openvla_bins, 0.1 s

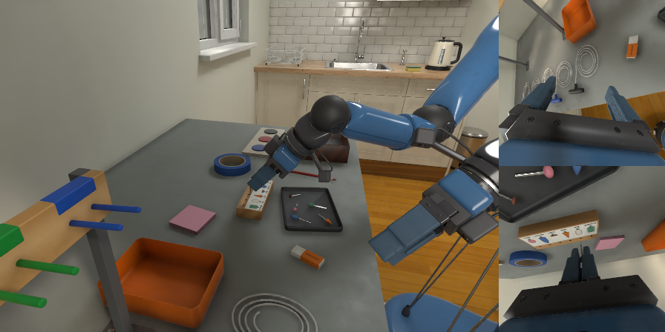R 15 37 679, -63 61 48, -27 41 -87, 9. L 184 111 389, -74 64 19, 48 31 82, 94. Camera 409, 0 -90 -44

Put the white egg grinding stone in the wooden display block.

126 130 129 129 127 128 17 128 128 128 128 128 128 255
